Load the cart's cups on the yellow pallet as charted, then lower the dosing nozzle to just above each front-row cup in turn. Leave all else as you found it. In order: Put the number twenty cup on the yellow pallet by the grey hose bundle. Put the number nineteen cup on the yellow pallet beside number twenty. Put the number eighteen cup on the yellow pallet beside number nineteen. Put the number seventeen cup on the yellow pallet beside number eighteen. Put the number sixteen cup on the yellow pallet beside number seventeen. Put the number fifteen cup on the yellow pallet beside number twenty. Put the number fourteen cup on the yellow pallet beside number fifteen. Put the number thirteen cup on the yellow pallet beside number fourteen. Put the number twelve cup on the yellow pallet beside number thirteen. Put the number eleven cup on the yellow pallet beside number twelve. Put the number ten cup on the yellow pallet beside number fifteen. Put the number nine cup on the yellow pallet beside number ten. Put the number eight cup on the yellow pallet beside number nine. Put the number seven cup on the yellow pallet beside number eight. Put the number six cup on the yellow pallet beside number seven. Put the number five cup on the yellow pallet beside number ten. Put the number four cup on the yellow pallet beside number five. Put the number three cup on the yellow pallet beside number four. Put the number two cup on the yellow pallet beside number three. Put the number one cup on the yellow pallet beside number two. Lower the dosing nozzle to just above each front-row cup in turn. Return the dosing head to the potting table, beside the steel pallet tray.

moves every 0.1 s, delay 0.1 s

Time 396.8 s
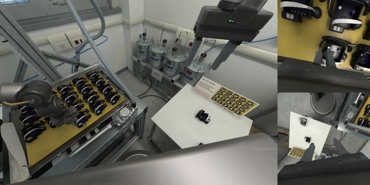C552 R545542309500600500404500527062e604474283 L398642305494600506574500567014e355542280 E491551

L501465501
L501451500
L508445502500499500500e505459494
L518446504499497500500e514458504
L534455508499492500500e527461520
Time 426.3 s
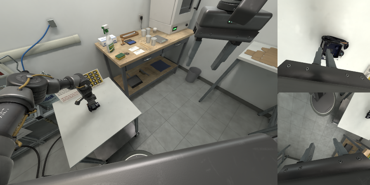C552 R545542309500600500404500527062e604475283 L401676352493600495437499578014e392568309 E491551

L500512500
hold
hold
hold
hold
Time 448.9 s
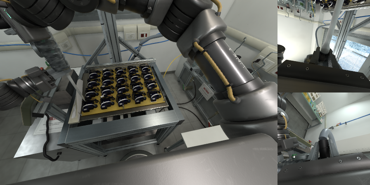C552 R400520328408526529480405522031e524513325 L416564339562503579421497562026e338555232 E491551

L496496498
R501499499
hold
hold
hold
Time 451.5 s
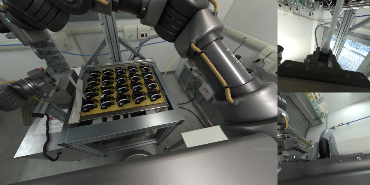C552 R399521329408528529478405521032e523513324 L417565341561501579421498561026e338557235 E491551

R528494511502510498500 L531491504499512498500e504498527
R534498512502512497500 L538494505500513498500
R536501512502513497500 L540498504500514498500
R534503510502512497500 L537500503499513499500
R526506507501508497500 L528503502499510499500
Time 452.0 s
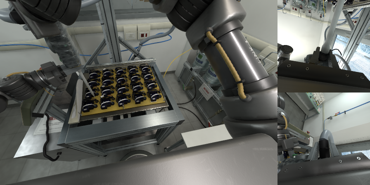C552 R414519335416528547483405525032e530506324 L433562343577500564436499577026e341558248 E491551

R518509504501505497500 L518506501500506499500
R512515502 L512512501
R510519500 L508516501
R507520499 L505517500
R505518498 L503515500
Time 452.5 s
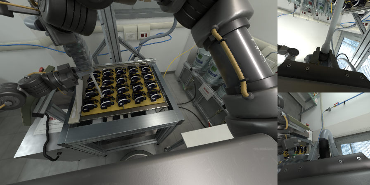C552 R423525338422528556485405527032e534506325 L443568344583501556444499583026e344562257 E491551

R503510498 L501508499
R501503497
hold
L500496499
hold
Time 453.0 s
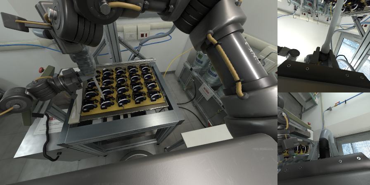C552 R423530338422528556485405527032e534509327 L444574344583501556444499583026e344564258 E491551

L500496500
hold
hold
hold
hold
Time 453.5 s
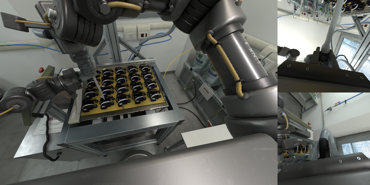C552 R423530338422528556485405527032e534509327 L444573344583501556444499583026e344564258 E491551

L500496499499500499500
hold
hold
R503487497 L501484500
R507475498 L505472501
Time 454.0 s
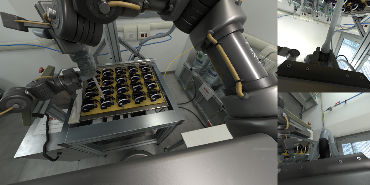C552 R423530338422528556485405527032e534509327 L444573344583501556444499583026e344564258 E491551

R520469501501500498500 L518466502500501498500e505488516
R535472505501502498500 L533470504500503498500e510489528
R546482509501503498500 L545480507499504499500
R551493512502504498500 L550491510499505499500
R547503511501504498500 L546500509499505499500
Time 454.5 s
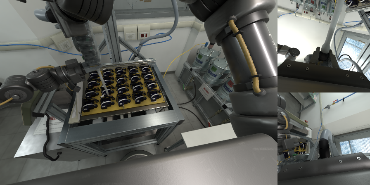C552 R435519341424529558486405528032e544501326 L455562346585501553447499585026e348560268 E491551

R538509509501503498500 L538506507500505498500
R525515504 L525512504500503498500
R516519501 L515516501
R509521499 L507519500
R505520499 L503518500e505512502
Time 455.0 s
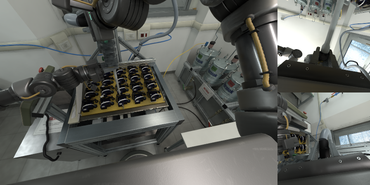C552 R451524345427528563488405528032e556504328 L472568349588501547453499588026e357565281 E490551

R502513498 L501510500e501505500
hold
hold
hold
hold
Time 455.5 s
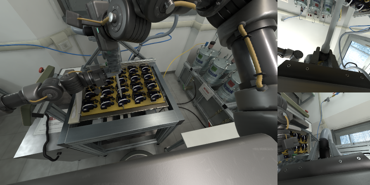C552 R452530345427528563488405528031e557507330 L473574349588501547453499588026e359569282 E491551

hold
hold
hold
hold
hold
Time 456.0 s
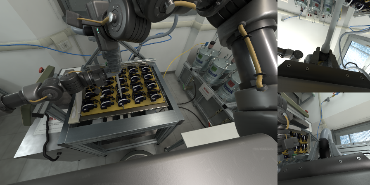C552 R452530345427528563488405528031e557507330 L473574349588501547453499588026e359568282 E491551

hold
hold
R503486498 L501484500
R507474499 L505472501
R520468501501500498500 L518465503
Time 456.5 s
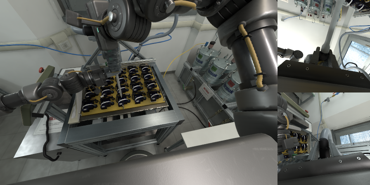C552 R453529345427528563488405528032e558506330 L473572349588501547453499588026e359568282 E490551

R534472503 L533470506
R546481506 L545479509
R551492509 L549490511e536499535
R548502509 L545500511e536503531
R539508507 L537506509e532508524
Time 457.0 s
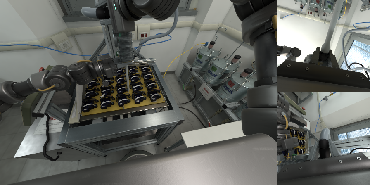C552 R469519348428528563488405528031e575504327 L490562352588501547453499588026e369564295 E491551

R526514503 L525512505e524514515
R515519500 L515516502e515518507
R507521499 L506519501e507518501
R503520499 L502518501e504515499
R502512498 L500510500e501510498
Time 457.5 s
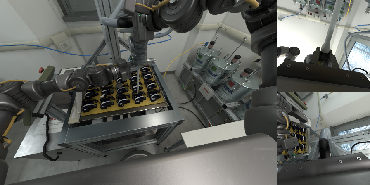C552 R481527351428528563488405528031e588513328 L502570355588501547453498588026e380570302 E491551

Le500504499
L499496499
R500498497
hold
hold
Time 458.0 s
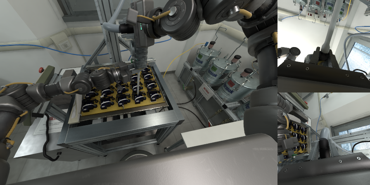C552 R482530351427527563488405528031e589515329 L503573355588501547453499588026e381572302 E491551

hold
hold
hold
R501488497 L500486500
R504479498 L502476501
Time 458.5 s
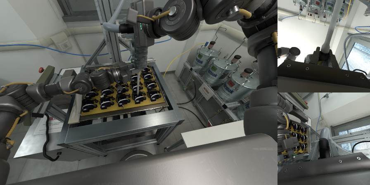C552 R482530351428528563488405528031e589516329 L503573355588501547453499588026e381572302 E490551

R513471500 L511469503
R524471502 L522469504
R535478505 L533476507
R542488507 L540486509e536492520
R545496509 L543494511e539497519
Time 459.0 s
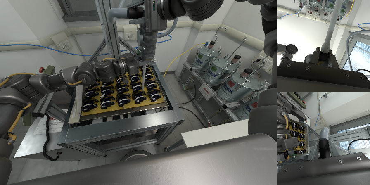C552 R492519353428528563487405528031e598513325 L513562357588501547453498588026e388566308 E491551

R543500508 L541498510e539502516
R534505505 L532504508e533507511
R524509503 L522508505
R515514501 L513513503
R509517500 L507516502
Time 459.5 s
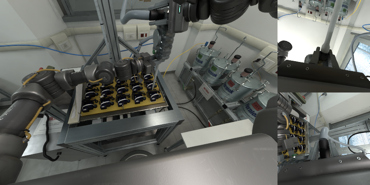C552 R509522357427528563488405528031e615523318 L530566360588501547453498588026e405567315 E490551

R505518499 L503516502
R503516499 L501515501
R501509498 L499508500
hold
hold
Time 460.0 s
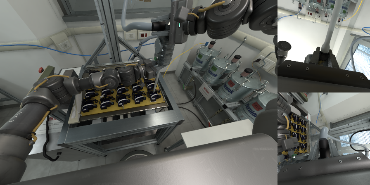C552 R511530357427528563488405528031e620530316 L532574361588501548452499588026e408574314 E490551

hold
hold
hold
hold
hold
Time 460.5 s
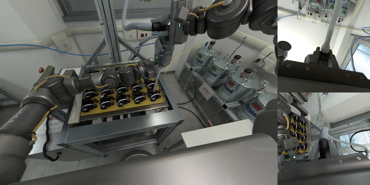C552 R511530357427528563488405528031e620530316 L532574361588501548453499588026e409574314 E491551

R500488498 L497487500
R500478498 L498476500e499482504
R502468499 L499466502
R503466500 L500464503499501499500
R508471505500500501500 L501472505498501502500
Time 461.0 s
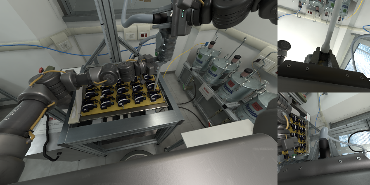C552 R512523357427528563488405528031e619526316 L533566361588501547453499588026e409569315 E491551

R512480509498501504500 L500483506497501505500
R520488514496502509500 L501494509496502509500
R526492519495502513500 L501499512495503512500
R530497521495503515500 L502503513494503515500
R533500522495503515500 L502505513494503516500e516461503
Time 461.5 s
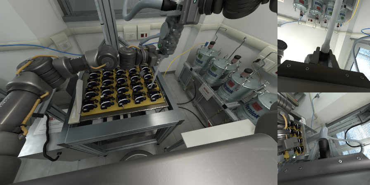C552 R520516364425519563504406533031e625530312 L534562365588518544456497590026e411554317 E491551

R532505519494503515500e524526478 L501508511494503516500e519463503
R531510517494503515500 L499510508494503516500
R530515512494503515500 L498513504494503516500
R529520508494503515500 L497516501494503516500
R527524504494502515500 L496519498494503516500
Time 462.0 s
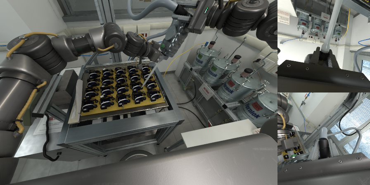C552 R536522373426502567534415540031e637546302 L535570369580548536463494593026e421537318 E491551

R526528501494502514500 L494520494494502517500
R523532497493502514500 L492523490494502517500
R521535492494502514500 L491524487495502516500
R517539485494502514500 L488527481495502516500e516487497
R513541480495501514500 L486527476495502515500e512488497
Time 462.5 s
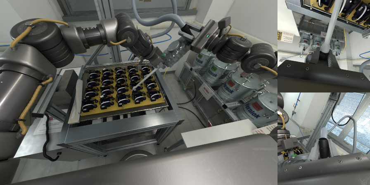C552 R548538373431487572560434546031e645556287 L533583364563573526470493595026e432529318 E491551

R509543476495501512500 L484528473494502515500
R506544474495501512500 L484528472495502514500
R504544473496501511500 L483528471495501514500
R502543473496500511500 L483526471495501513500
R500542471496500510500 L483526470495501513500
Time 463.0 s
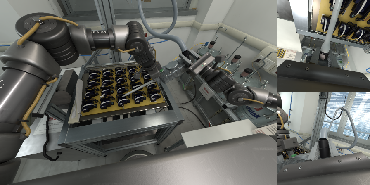C552 R554561362440477577577457547031e648564278 L527599351543589516476494597026e439527317 E491551

R498542469496500510500 L482525469495501512500
R495541468497500509500e493529498 L481525468496501512500
R493540468497499508500 L480524468496501511500
R492539467497499508500 L480524468496500510500
R491539467498500508500 L480523468497501510500e507505500
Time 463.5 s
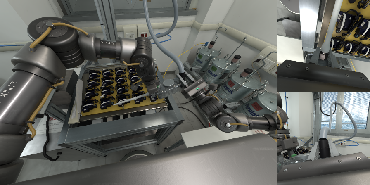C552 R553583347448471581585477546031e645580276 L519614335524597508481496598026e443529317 E491551

R490538467498500508500 L480522468497501510500e510503499
R490539466497499508500 L481522467496500510500e512505499
R490539467497499508500 L482522468496500510500
R491539469497500508500e484535473 L483522470497500510500
R492537475498499505500e486530469 L486523476497500508500
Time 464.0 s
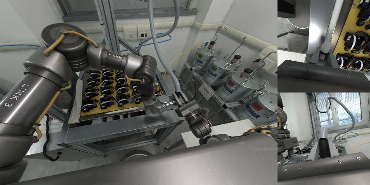C552 R549603331457466584590495544031e637601269 L510626319507600502485499599026e448532317 E491551

R494536481499499503500e488523473 L490525483498500506500
R495537488e489518481 L494531490
R496538494500498499500e490515483 L496534496
R497533498e492511487 L498530499
R498524499e494506493 L499521500
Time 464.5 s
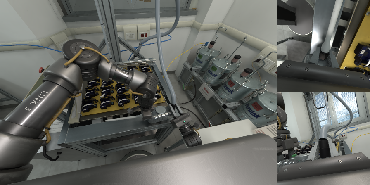C552 R548621325460465585590502544031e629615256 L506642312500600500486500599026e453542317 E491551

R499515498e497502498 L500512499
R499511498e499501500 L499507499
R499509498e500501501 L499505500
R498508499 L499506501e497511500
R498507500
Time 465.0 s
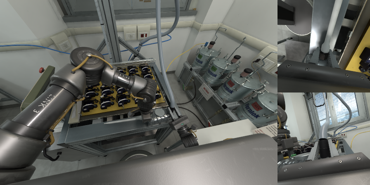C552 R548628325460464584590501543031e625618254 L506648313500600501485499599027e454548318 E491551

L499506501
L499503501
hold
hold
R499503502
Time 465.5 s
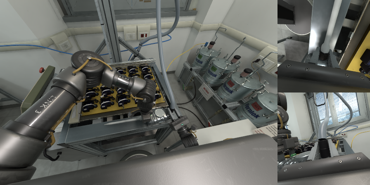C552 R548629324459465584590500544030e626618254 L506650313500600501484499599027e453551318 E491551

hold
hold
hold
hold
hold
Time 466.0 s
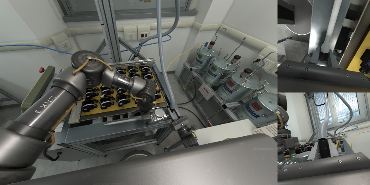C552 R548629324459465584590500544030e626618254 L506650313500600501484499599027e453551318 E491551

R500499501500500500500 L500499501500500500500
hold
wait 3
R500498500 L500498500
hold
hold
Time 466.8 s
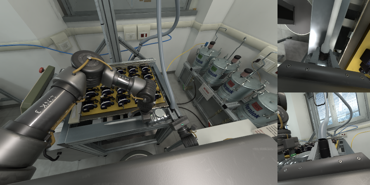C552 R548629324459465584590500544030e626618254 L506650313500600501484499599027e453551318 E491551

hold
R499498499500500500500
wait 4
R500500499500500500532 L500499499500500500535
hold
hold
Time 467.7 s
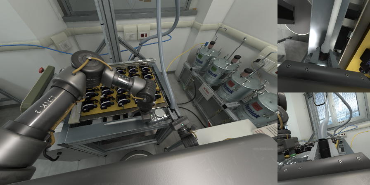C552 R548629324459465584590500544038e626618254 L507650313501600501484499599027e453551318 E491551

hold
hold
hold
R501502497500499500500 L499496500
R504507490499499499500 L498488499499501501500
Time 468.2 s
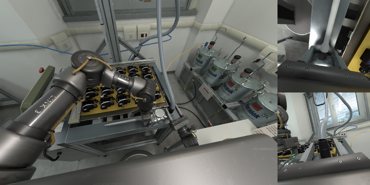C552 R548629324459465584590500544062e626618254 L507650313501600501484499599062e453551318 E491551

R508511483e504498483 L498480499
R510511479e503498477 L498474499
R511508477e504497476 L497469499
R513505475e505495474 L494463499
R515504470e507492470 L492457499
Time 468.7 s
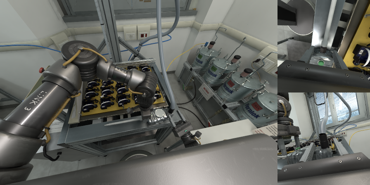C552 R552633315458466584590500545062e627617246 L505638312500600500485500599062e451543318 E490551

R517502465e508488467 L492453498
R518501464e507487469 L492455498e488463495
R515500471e505489473 L494463498e492463493
R510500481e503493480 L496475499e496470493
Re501497489 L498489500e499484495
